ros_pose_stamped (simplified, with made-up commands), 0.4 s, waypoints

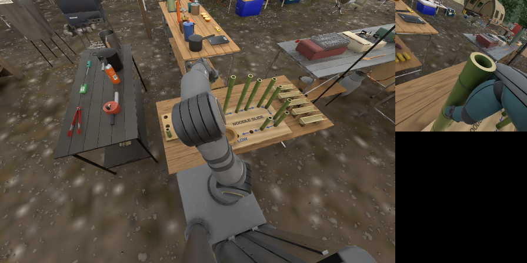R 545 -90 358, 36 4 -93, 36 -93 10, 21, tips 12 20 105, 18 53 106, 3 54 105. Base. Head -17 59. Camera 5 139 816, 50 -15 -86, -29 -96 0
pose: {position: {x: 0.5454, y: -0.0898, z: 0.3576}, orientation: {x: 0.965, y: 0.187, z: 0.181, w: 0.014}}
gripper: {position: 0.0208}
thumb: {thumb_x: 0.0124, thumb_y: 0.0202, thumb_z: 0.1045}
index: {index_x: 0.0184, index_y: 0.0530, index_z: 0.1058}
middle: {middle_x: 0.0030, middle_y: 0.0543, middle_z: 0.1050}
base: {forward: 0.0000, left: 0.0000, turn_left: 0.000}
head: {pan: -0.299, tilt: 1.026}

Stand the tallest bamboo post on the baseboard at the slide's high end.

pose: {position: {x: 0.5449, y: -0.1237, z: 0.3490}, orientation: {x: 0.965, y: 0.179, z: 0.190, w: -0.028}}
gripper: {position: 0.0060}
thumb: {thumb_x: 0.0151, thumb_y: 0.0381, thumb_z: 0.0994}
index: {index_x: 0.0172, index_y: 0.0400, index_z: 0.1013}
middle: {middle_x: 0.0037, middle_y: 0.0503, middle_z: 0.1037}
base: {forward: 0.0000, left: -0.0001, turn_left: 0.000}
head: {pan: -0.296, tilt: 1.027}
